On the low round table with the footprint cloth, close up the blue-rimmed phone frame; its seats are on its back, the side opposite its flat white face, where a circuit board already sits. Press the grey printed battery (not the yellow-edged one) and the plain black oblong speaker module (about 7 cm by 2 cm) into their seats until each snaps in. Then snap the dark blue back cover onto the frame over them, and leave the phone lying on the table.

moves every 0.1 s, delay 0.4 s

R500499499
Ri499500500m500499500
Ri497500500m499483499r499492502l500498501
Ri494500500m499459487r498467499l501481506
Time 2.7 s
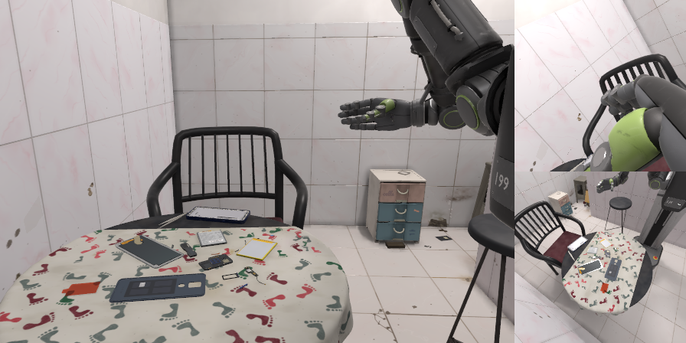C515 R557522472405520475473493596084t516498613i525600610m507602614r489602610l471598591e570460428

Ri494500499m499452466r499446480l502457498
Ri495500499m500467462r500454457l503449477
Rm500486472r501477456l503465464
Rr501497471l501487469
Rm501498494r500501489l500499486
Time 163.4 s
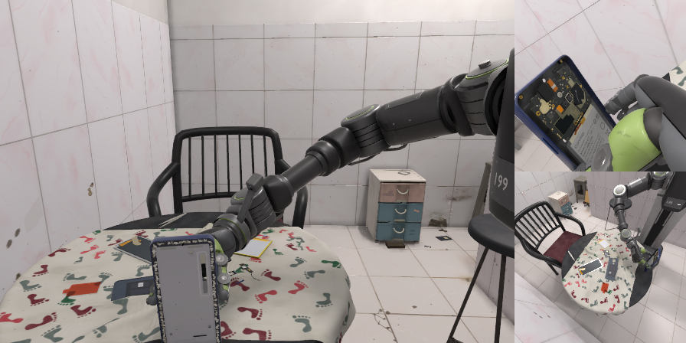C515 R475569357514528405401503486052t516503613i517593611m506550561r488547555l474545551e556531440

hold
hold
R501500499501500500500t503519500i500490502r500501500l500501500
R501502499502500500500
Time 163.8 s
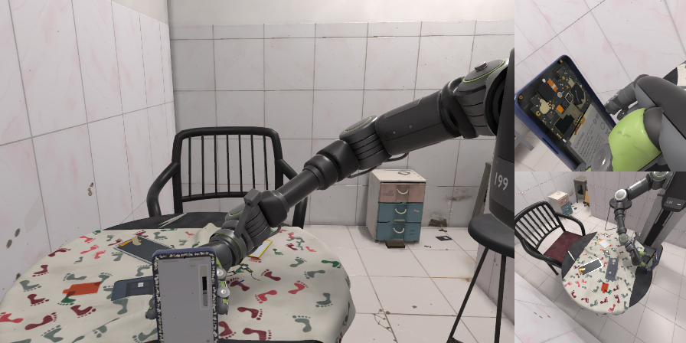C515 R475573357515526405401501484052t516503613i517593611m506550561r488547555l474545551e556533438

R501502499
R500502499
R500502499
hold
R501501500
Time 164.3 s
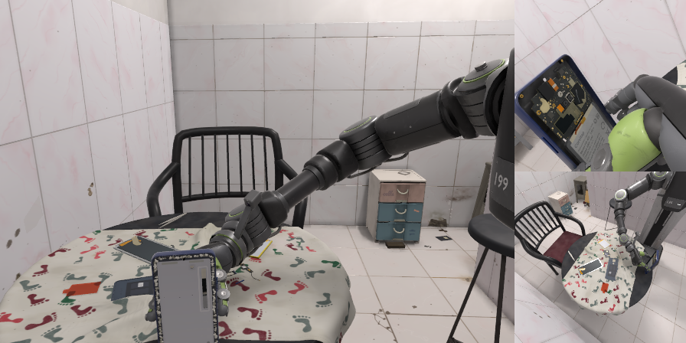C515 R475573356515527405401501484052t516504613i516593611m506550561r488548555l474546551e556533438

R501500500
hold
hold
R500500499501500500500t501519500
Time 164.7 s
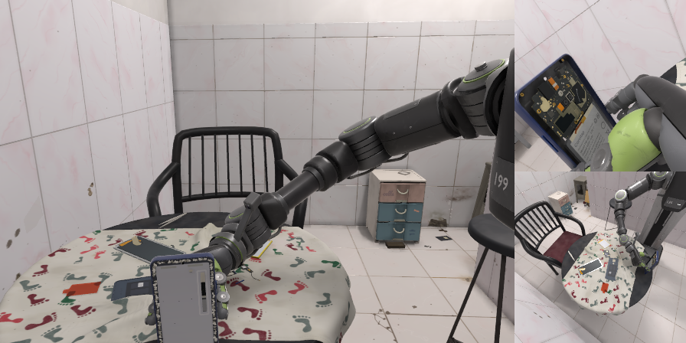C515 R475574356515527405401501484052t517504614i516593611m506550561r488548555l474546551e556533438

hold
hold
R501499498
hold
hold
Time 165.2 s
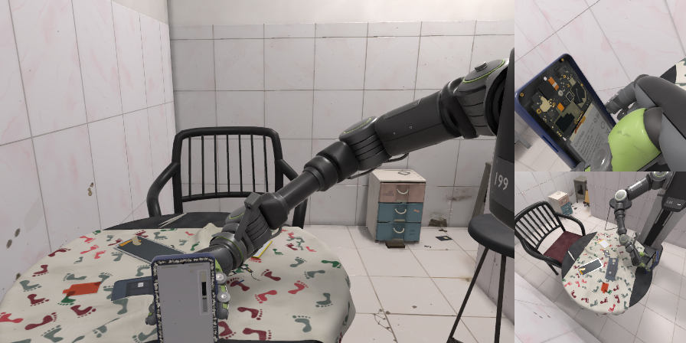C515 R475574356515528405401501484052t517504614i516593611m506550561r488548555l474546551e555533438

hold
hold
Rt500509500i500494501
Rt501500500i500501500
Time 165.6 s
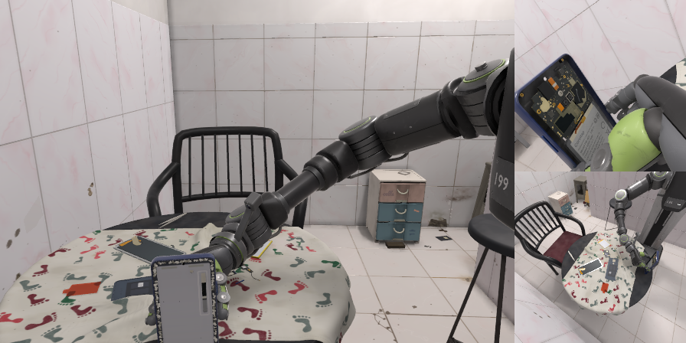C515 R475574356515528405401501485052t516504614i516593611m506550561r488548555l474546551e556533438

Rt500499500
Rt500499500i500502499
Rt500499500i500502499
Rt500498500i500503499
Rt500497500i500508497m500499504r500500501l500499502
Rt501497500i501509497m500500505r500497503l500498503
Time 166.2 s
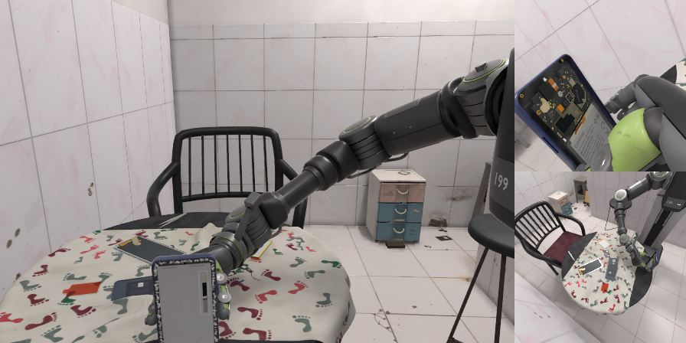C515 R475574356515528405401501484055t516502613i516595611m506550561r488548555l474546551e555533438

Ri501505498m500501506r500499505l500499505
Rm500500505r500499503l500500503
Rm500500504r500500502l500500502
Rt500501500m500500503r500500504l500500503
Rm500500502
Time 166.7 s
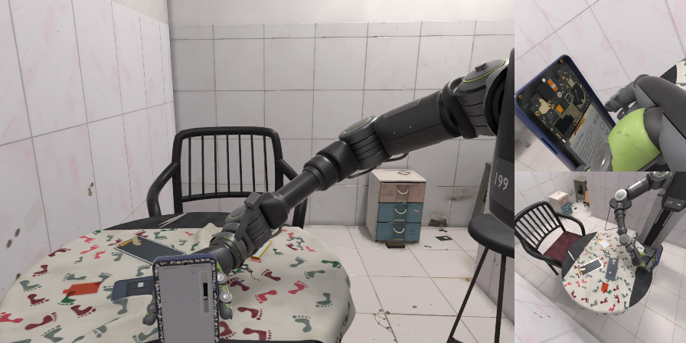C515 R475574356515528405401501484060t516498613i517599609m506550565r488546557l474544553e555533438

hold
hold
hold
hold
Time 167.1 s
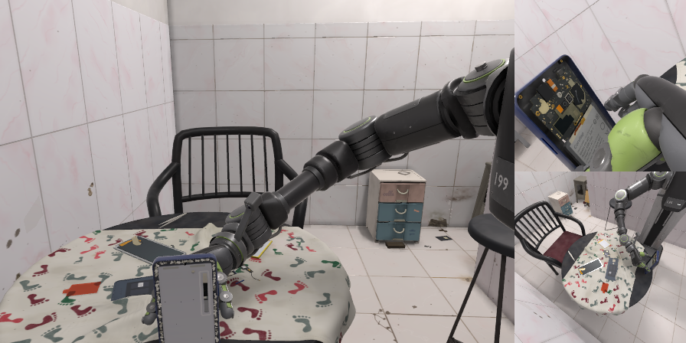C515 R475574356515528405401501484060t517498613i517597610m506550570r488546562l474544557e555533438

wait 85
R499499506
R499499512
R498499517501500500500
R497499517503500500500
R490502519510502500500
R484506519518503500500
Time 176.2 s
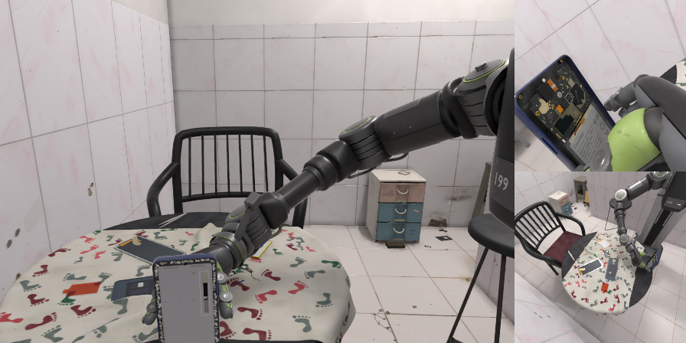C515 R475574357515528405401501484059t517498613i517597610m506550570r488546563l474544558e556533439

R479508520524504500500
R478509520527505501500
R477509520527505501500
R477510520528505500500
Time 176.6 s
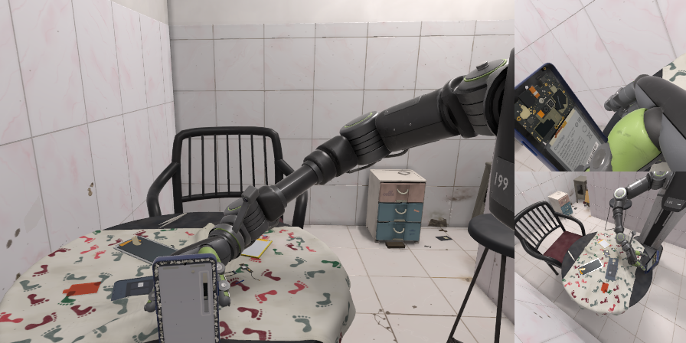C515 R472575365514536408401503486059t517498613i517597610m506550570r488546563l474544558e555528440

R477510520528505500500
R477510520527505500500
R480511519524505501500
R483513516521504501500
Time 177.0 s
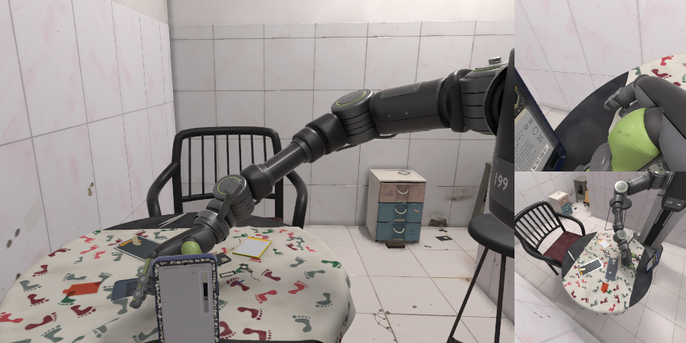C515 R464580373508565425400505493059t517498613i517597610m506550570r488546563l474544558e547514438

R490516509513503500500
R496517503506501500500
R501515500
R501510500
